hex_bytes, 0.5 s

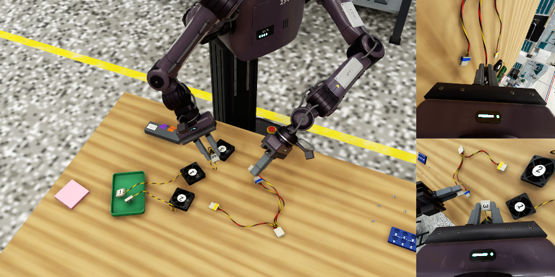R -47 1211 925, 45 80 -39, -89 43 -16, 22. L 81 1246 881, -66 61 -45, -41 -78 -47, 7. Camera 1308, -4 78 63, 100 5 0

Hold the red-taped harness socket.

8BDB066F64D09EDACBFFF83E7437A2A2F985B26FFE
